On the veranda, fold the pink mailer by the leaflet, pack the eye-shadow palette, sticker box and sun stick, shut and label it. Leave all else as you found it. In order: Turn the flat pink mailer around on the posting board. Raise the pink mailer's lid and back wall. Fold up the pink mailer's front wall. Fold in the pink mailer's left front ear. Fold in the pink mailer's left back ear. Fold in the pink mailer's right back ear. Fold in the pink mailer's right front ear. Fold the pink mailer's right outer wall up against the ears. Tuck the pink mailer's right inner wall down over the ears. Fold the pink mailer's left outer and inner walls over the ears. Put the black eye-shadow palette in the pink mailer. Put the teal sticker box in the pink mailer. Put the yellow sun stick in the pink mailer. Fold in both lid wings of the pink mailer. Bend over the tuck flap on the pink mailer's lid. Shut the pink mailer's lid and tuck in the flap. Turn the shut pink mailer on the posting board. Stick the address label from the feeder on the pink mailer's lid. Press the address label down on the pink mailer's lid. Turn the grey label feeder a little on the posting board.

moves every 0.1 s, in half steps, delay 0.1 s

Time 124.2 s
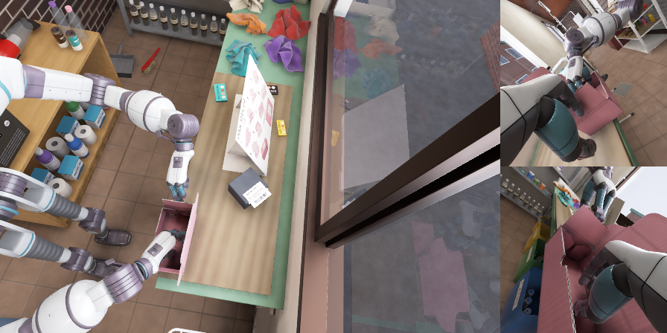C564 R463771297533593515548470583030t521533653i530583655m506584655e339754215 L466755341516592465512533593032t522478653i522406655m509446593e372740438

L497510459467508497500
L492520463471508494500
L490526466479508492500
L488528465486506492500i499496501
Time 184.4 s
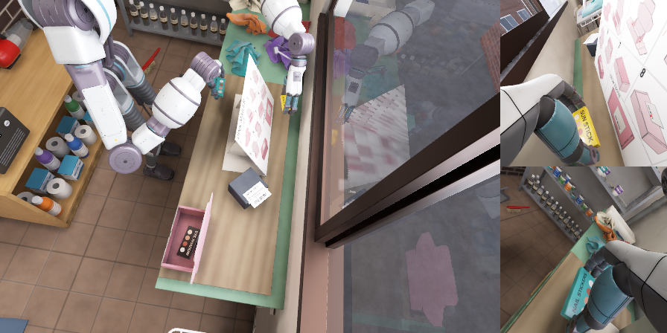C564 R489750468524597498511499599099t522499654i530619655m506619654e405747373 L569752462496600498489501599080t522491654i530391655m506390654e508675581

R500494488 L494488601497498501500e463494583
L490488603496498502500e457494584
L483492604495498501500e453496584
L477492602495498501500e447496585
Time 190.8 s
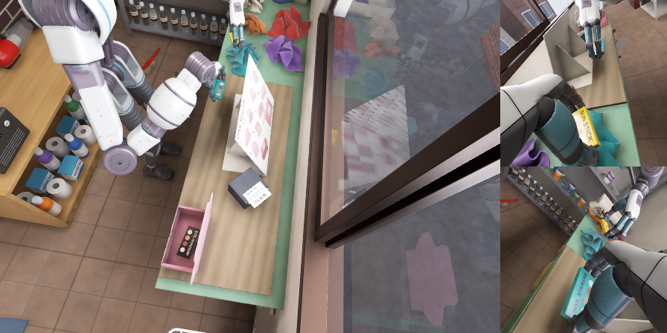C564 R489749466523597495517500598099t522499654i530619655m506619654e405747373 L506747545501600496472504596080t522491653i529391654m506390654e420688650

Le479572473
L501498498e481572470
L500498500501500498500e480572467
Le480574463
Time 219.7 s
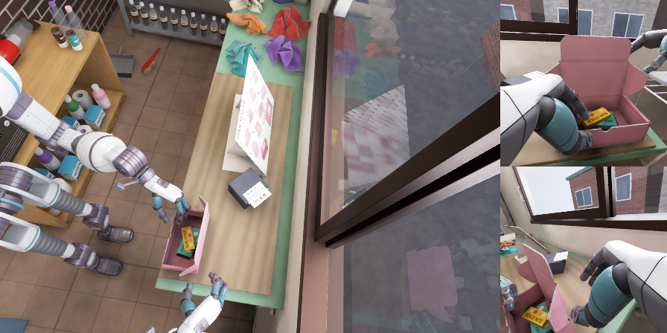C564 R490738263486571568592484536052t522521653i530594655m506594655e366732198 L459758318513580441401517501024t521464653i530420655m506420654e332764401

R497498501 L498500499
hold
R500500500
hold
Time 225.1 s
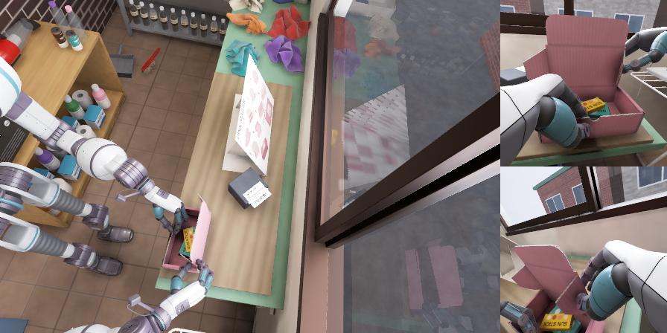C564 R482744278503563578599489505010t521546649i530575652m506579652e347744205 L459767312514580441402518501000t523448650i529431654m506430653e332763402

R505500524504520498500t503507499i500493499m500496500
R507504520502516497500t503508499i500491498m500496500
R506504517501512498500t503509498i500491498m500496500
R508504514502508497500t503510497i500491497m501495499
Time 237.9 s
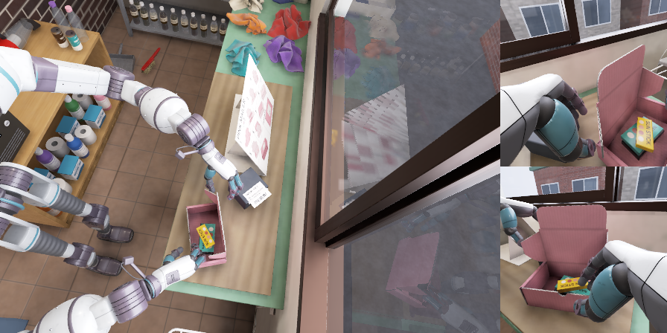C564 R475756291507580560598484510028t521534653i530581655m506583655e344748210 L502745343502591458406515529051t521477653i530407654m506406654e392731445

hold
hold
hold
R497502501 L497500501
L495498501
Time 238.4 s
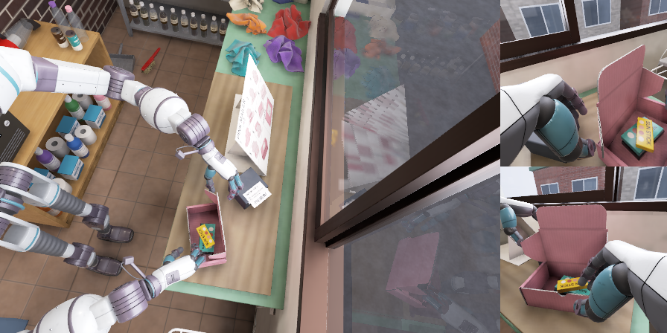C564 R475756291507580560598484509028t521534653i530581655m506583655e344748210 L502746343501591458406515529051t521477653i530407654m506406654e392731445

R497502501 L495498501
hold
L498502499
R500502500
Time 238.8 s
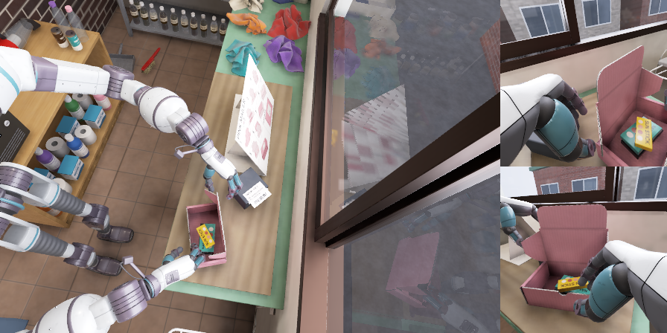C564 R474756291507580560598484509028t521534653i530581655m506583655e343748210 L501745343501591458406515529051t521477653i530407654m506406654e391731446

Rt500501500m500499500
R501504505 L504502500t501499500
R504508516 L511506502501500503500t501495500i500503500m500502500
R505512524498500499500 L511506502500500504500t500499500i500501500m499500500
R505514526 Lt500496500i500503500m500502500
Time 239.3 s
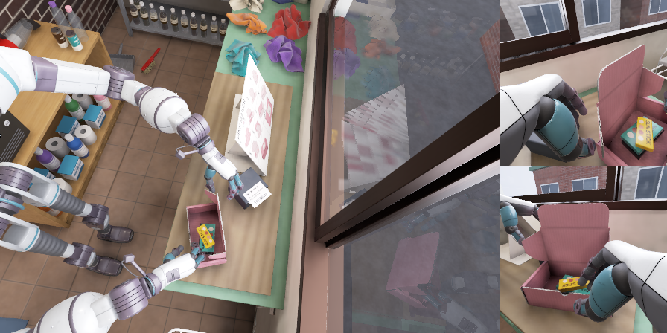C564 R475757294508580559598484510027t521534653i530581655m506582655e344749213 L502746343500591458405514529047t522475653i530408654m506407654e393731445

R505512526 L502500501t500502500i500499500m500500501
R505512526t500501500i500498500m500499500 Lm500500501
R503516518t500502499i500497499 Lm500499500
R502526508t500506499i500495499m500498500
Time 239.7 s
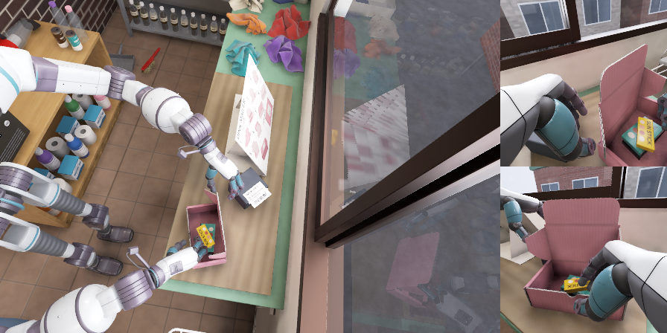C564 R476760298508580559598483510025t521535653i530580655m506581655e346751216 L502746343500591458405513529049t521476653i530408654m506407655e393731445

R500530500t500501500i500499500
R500532500i500501500
R500524500
hold
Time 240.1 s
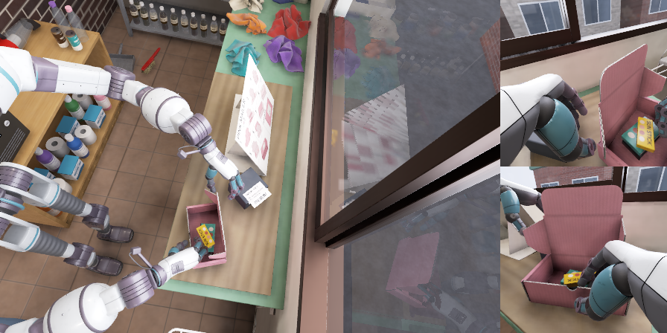C564 R476766299508580559598483510022t521537653i530579654m506579654e344752217 L502746343500591458405513529049t521477653i530408654m506406655e393731445

hold
hold
R500504500500500500500t500503500i500497500m500497500
Rt501505499m500498500
Rt501513497i500492498m500496499
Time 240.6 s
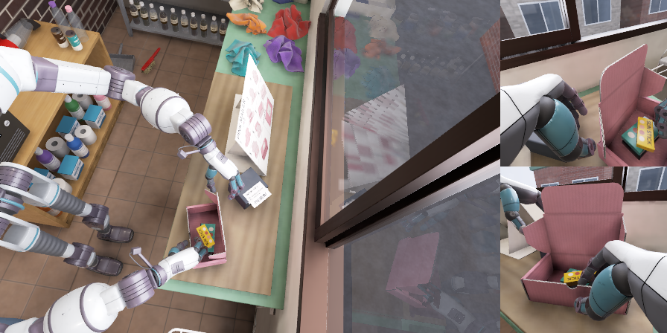C564 R476766299508580559598483510017t522539653i530577654m506577654e344752217 L502746343500591458405513529049t521477653i530408654m506406655e393731445

Rt502518494i499489496m500494498
Rt501516495i499490497m500494498
R500498500t501515495i500491497m500494498
Rt501511496m500497499
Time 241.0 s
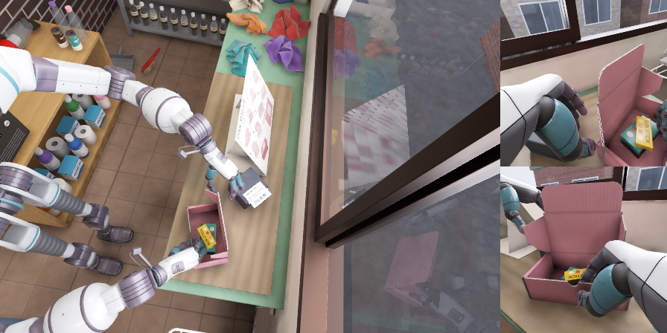C564 R476766299508580559598483510000t522552650i530570652m506571652e344752217 L503746343500591458405513529049t521477653i530408654m506406655e393731445

Rt501510497i500491497m500497499
Rt502515494i499488495m500495498
Ri499487495
Rt502517493i500486495m501494498
Rt502518493
Ri500485495
Rt502519492i499485494m500493497
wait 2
R500504500
R500508500
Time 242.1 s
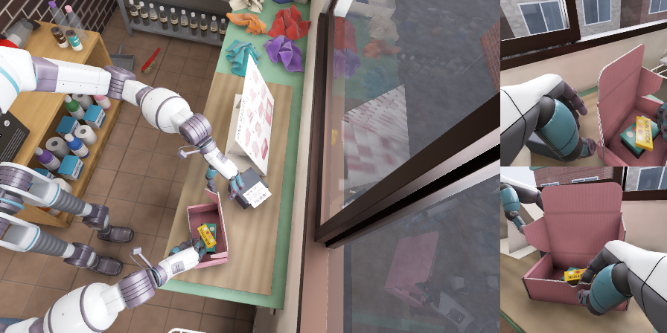C564 R476767299508580559598483510000t522552650i529569653m506570653e344752217 L503746343500591458405513529049t521477653i530408654m506406655e393731445

R500512500
R500516500
R500518500 L502502501
hold
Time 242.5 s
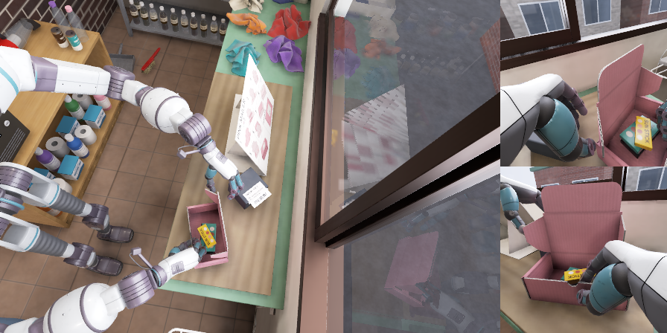C564 R476767299508580560598483510000t523552650i530569653m506570653e344752217 L502746343500591458405513529049t521477653i530408654m506406655e393731445

hold
hold
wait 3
L505496499
hold
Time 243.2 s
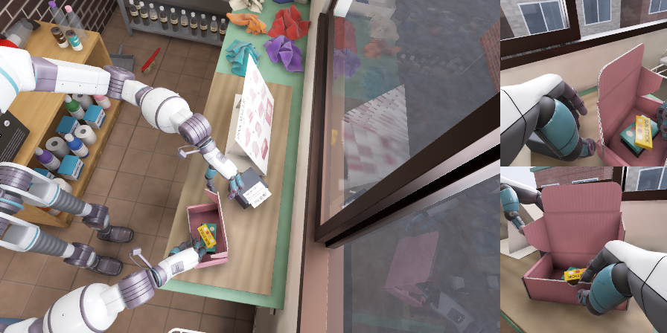C564 R476767299508580560598482510000t523552650i530569653m506570653e344752217 L502746343500591458405513529049t521477653i530408654m506406655e393731445

hold
hold
R500518500 L503500502500498500500
R500520500t501518493i500486495m500494498 L503500502501496498500t500499501i500501501m500502500
Rt501517493i500487495 L497500498499490497500t500498500i500501500m500501500
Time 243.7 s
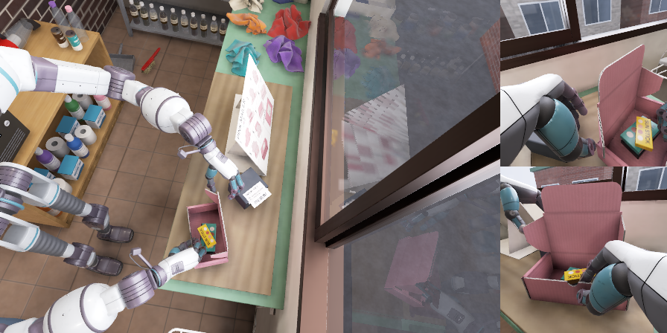C564 R476767299509580560598482510000t523552650i530569653m506570653e343752217 L503746343500591458405513528049t521477653i530407654m506406655e393731445

Rt501516494 L489500491497484498500t500492499i500505499m500503499
Ri499488495 L483502485495482501500t500498500i500503500m500503500
Rt500515494 L483500481492484502500t500498500i500502500m500501500
L486500480482488503500t501492499i500506499m500503499
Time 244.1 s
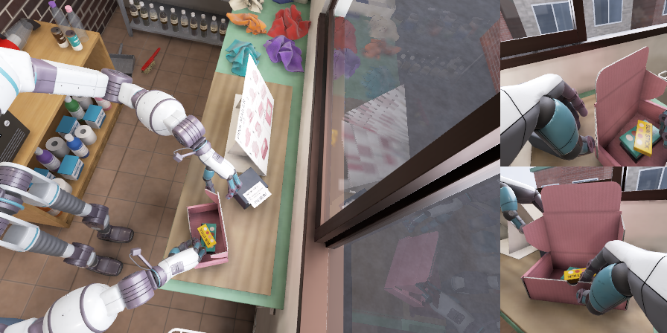C564 R476767298509580560598482510000t524553650i531570653m506570653e343752217 L500746341505589455403514518041t521472653i530411654m506410654e388736442

L488500481469492505500t501488498i500509498m500505499
L490502485466492506500t502482496i500511497m500507498
L495502488467492504500t502486497i500509498m500506499
L500502484467488504500t502488497i500507499m500505499
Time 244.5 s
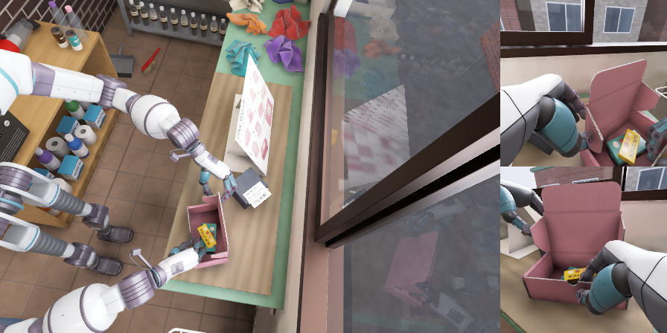C564 R476767298509580560598482510000t524553650i530570653m506570653e343752217 L497745337506579439401514509020t521459650i529421652m506416653e380741439

L503504483467482504500t502490497i500507499m500504499
Rt500514495i499488496m501494498 L504502481472478504500t503489497i500508498m500505499
L506502478476476502500i500507499m500505500
L509500477484478500500t503491498i500507499m500504500
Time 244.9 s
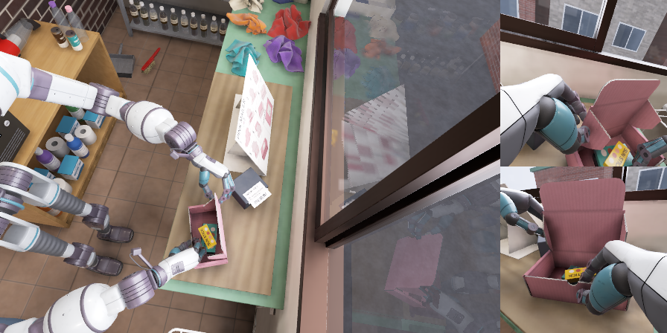C564 R476767298509580560598482509000t524553650i530571654m506571654e344752217 L498744335512565425401511494007t521452649i529426651m506422652e371750430

L508504479494480499500i500508498m500504500
L509502480499484497500t503491498i500509498m500504500
L510504483499488497500i500510498
L509504485500492496500t502491497i500511497m500503500
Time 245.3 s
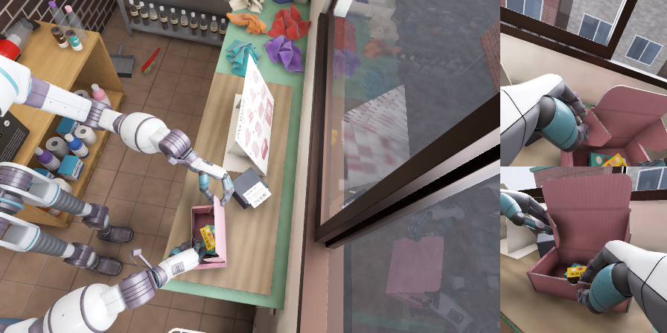C564 R477767298509580559598482509000t524553650i530571654m506570653e343752217 L499744331523560424403512480002t521449649i530427652m506427652e367756419

L508502486500494496500t502490497i500512497m500503500
L506502490t503489496
L503502490501498498500t503488496i499512496m500503499
Li499512496m500503499
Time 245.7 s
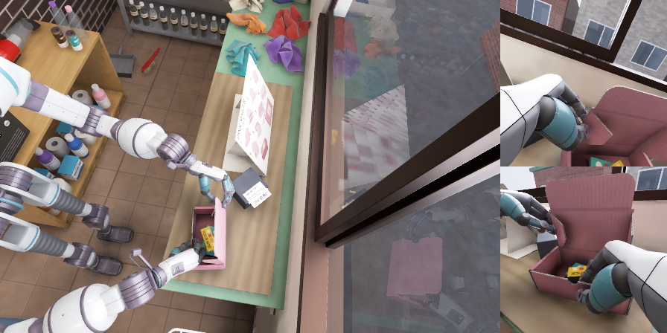C564 R477767298509580559598482509000t524553650i530571654m506570653e343752217 L501744331527560424404514476000t521449650i530429653m506429652e365757416

Lt502487496
L501504494i500512496
Lm500503499
Li500513495m500504499
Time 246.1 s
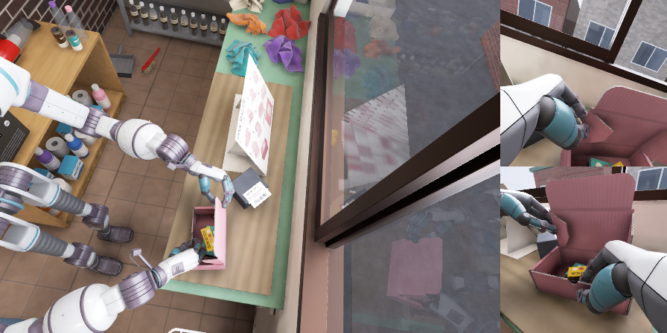C564 R477767298509580559598482509000t524553650i530571654m506570653e343752217 L501744330528560425404514476000t521448650i529430653m506429652e365757415

L500502496i500513496
L499500497t501494498i500506498m500502500
L499500497t500499500i500499500m500499500
L501500498t500499500
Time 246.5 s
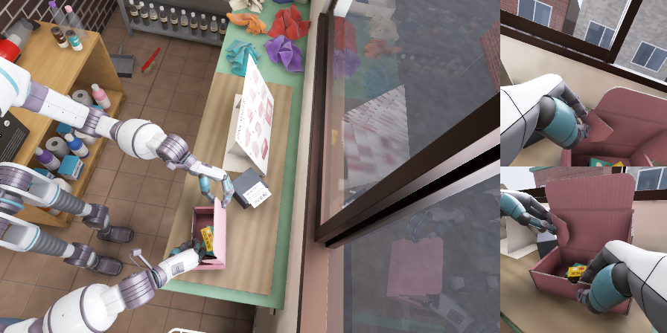C564 R477767298509580559598482509000t524553650i530571654m506570653e343752217 L501744331528560425404514476000t521449651i530430654m505430653e365757415

L500500500t500500499
L502498501t501499499
L502498501t501500499
L498494508t501502500i500499499m500497500
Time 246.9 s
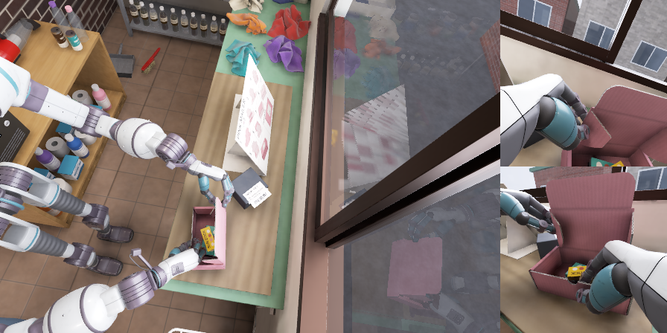C564 R476767298509580560598482509000t524553651i530571654m506570653e343752217 L500743331528560425404514476002t520450650i530426654m505428653e365757416

L491488515t501510501i500494499m500492500
L485484521t502518502i500488500m500488501
L483482525t502524502i499484500m500487501
L483480529t501509502i500496501m500497501
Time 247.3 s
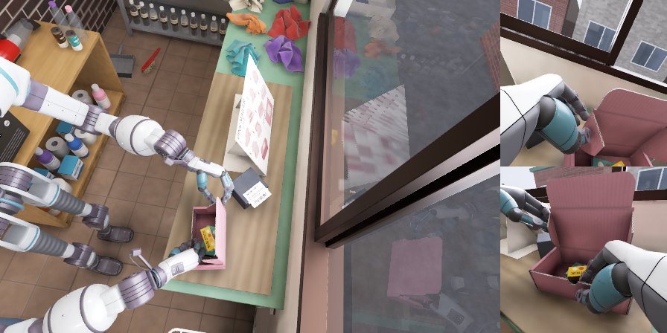C564 R477767298509580560598482509000t524553651i530571654m506569653e343752217 L498740334528560425404514476026t521464652i530417654m505418653e363756420

L481474533t500502501i500500501m500497501
L477468540t499501501i500499501m500495501
L474462547t499506500i500493500m500491500
L483454541508500502500t500498500i500502500m500501500
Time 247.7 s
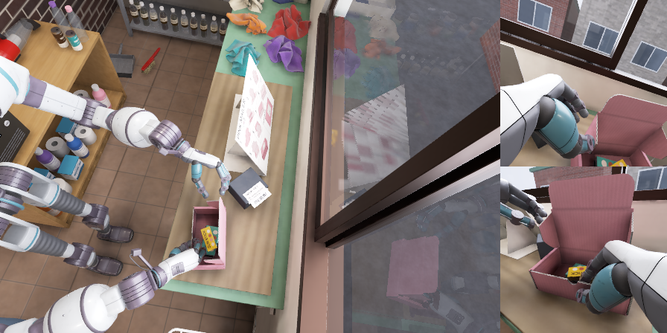C564 R477767298509580560598482509000t524553651i530571654m506569653e343752217 L494734342528560425404515476040t522472653i530412655m505411655e360753428

L500444519520498502500t500496500
L516434493530498504500i500505500
L520436477536498505500e614468500
L518438469538500506500
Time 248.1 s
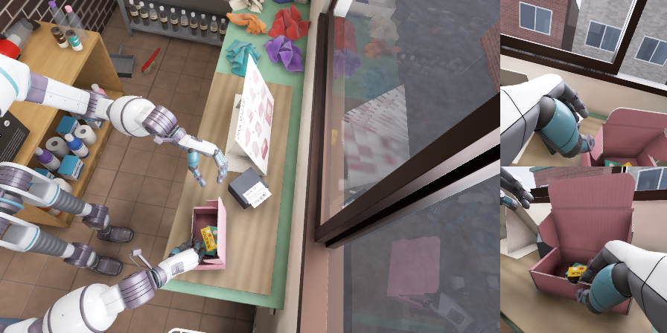C564 R477767298509580559598482509000t524553651i530571654m506569653e343752217 L493723345528571435404516477035t522469653i530415655m505414654e375749430

Rt499514494m500496498 L516444465538502506500
L514452460538502506500
L515460455536504505500
L514470453536506505500
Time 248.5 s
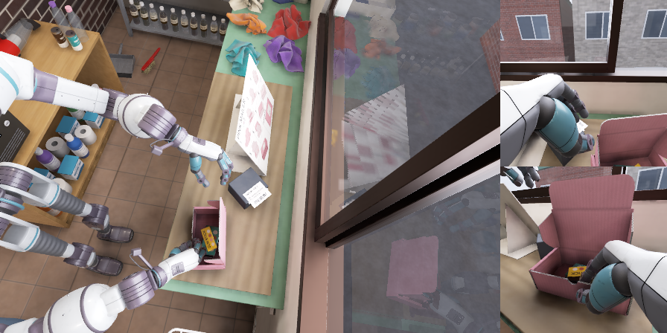C564 R477767298509580559598482509000t524553650i530571654m506570653e343752217 L496712338525586456403519482034t522469653i530415655m505414654e399740424

L514476453536506505500
L514486453536506505500
L514494453536508505500
L515504455536508505500
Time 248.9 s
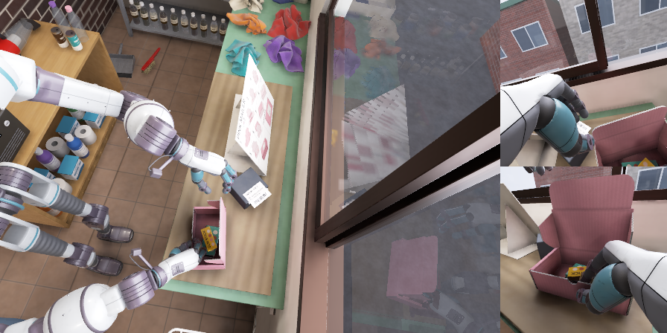C564 R477767298509580559598482509000t524553650i530571654m506570653e343752217 L498708329521596479402519491034t522469653i530415655m505414654e417731415

L516512458536508505500
L514516469527508505500
hold
L503502499504502500500
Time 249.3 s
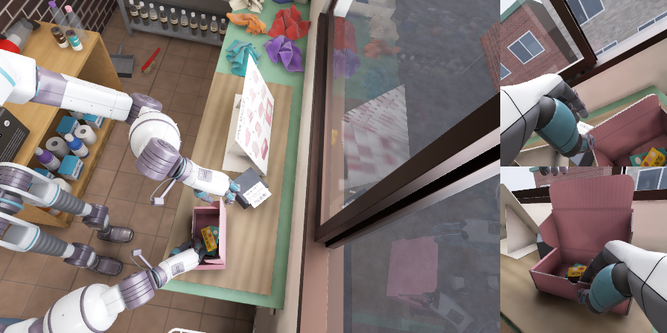C564 R477767298509580560598482509000t524553650i530571654m506570653e343752217 L501711322517599500401517500034t522469653i530415655m505414654e425726409

L501500503500500500500
hold
hold
hold
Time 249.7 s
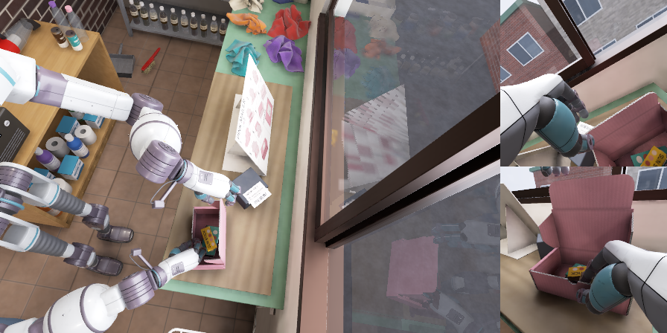C564 R477767298509580560598482509000t524553650i530571654m506570653e343752217 L501711322517599500401517500034t522469653i530415655m505414654e425726409

L501504498
L501506498
hold
L502502501
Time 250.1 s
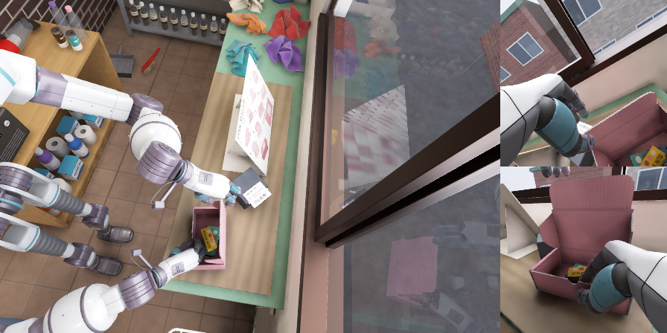C564 R477767298509580560598482509000t524553650i530571654m506570653e343752217 L501711322517599500401517500034t522469653i530415655m505414654e425726409

hold
L503502499500502500500
L504510489500514500500e497496512
L507518476500528500500e494496522
L509526477500530500500
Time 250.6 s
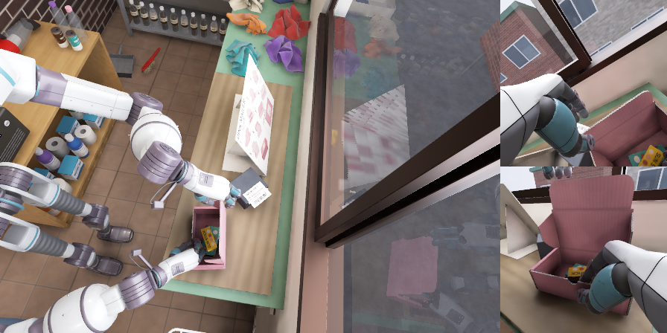C564 R477767298509580560598482509000t524553650i530571654m506570653e343752217 L501713319517599499402517510034t522469653i530415655m505414654e425725411

L507534483500520500500
L508540491497510501500
Rt498513495i499486495m500496499 L509542496
L507528500
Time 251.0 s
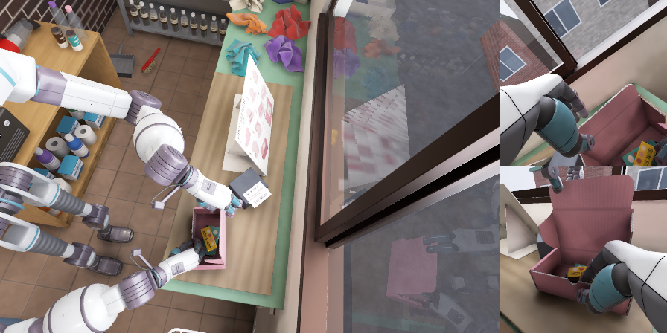C564 R477767298509580560598482509000t524553650i530571654m506570653e343752217 L502720317516599497403517519034t522469653i530415655m505414654e422727413

L504512500
hold
Lt500499500i500502500m500501500
hold
Lt500493499i500505499m500502500
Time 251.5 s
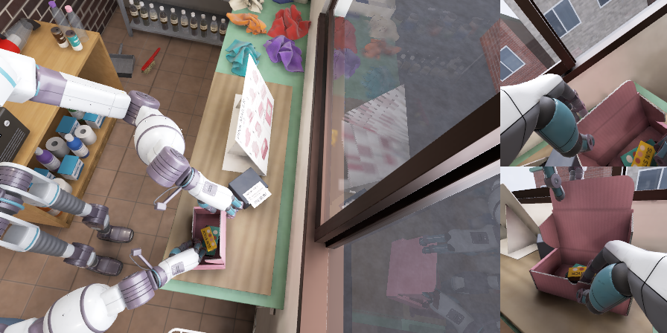C564 R477767298509580560598482509000t524553650i529571654m506570653e343752217 L503721317517599496403517519033t522469653i530416655m505415654e421728413

Lt500498500i500501500m500502500
Lt500496499i500503499
Lt500501500i500500501
Li500499500
Lt500494499i500504499m500502499
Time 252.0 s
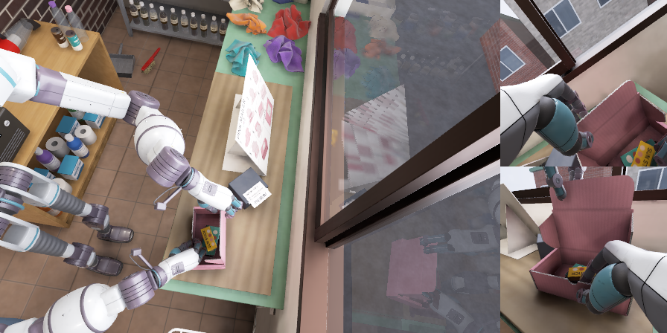C564 R477767298509580560598482509000t524553650i529571654m506570653e343752217 L503721317517599496403517519027t522465653i530419655m505417654e421728413

Lt500501500i500501500m500501500
Lt500501500
Lt500495499i500503499m500502500
Lt500499501i500502500m500502500
Lt500502500i501500500m501500500
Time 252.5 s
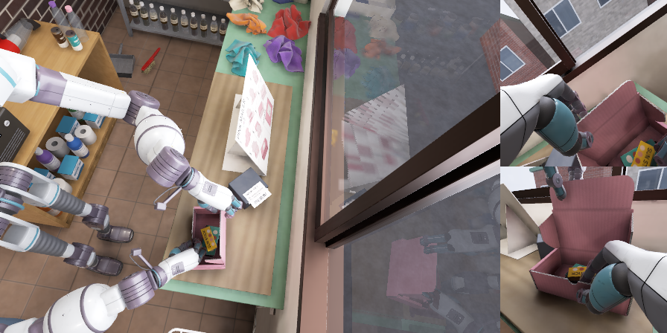C564 R477767298509580560598482509000t524553650i529571654m506570653e343752217 L503721317517599496403517519021t522461652i529422654m505419654e421728413

Lt500495499i500504499m500502499
Lt500501500i500500501m500500501
Li500499501m500499501
Lt500495499i500503499m500502500
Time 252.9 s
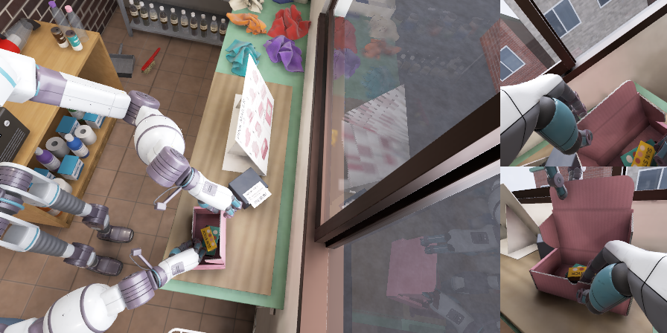C564 R477767298509580560598482509000t524553650i529571654m506570653e343752217 L503721317517599496403517519020t522461652i530423655m506419654e421728413

Lt500501501i500500499m500501500
Lt500500501i500501500
Lt500495499i500505499m500503499
Lt500499500i500500501m500503500
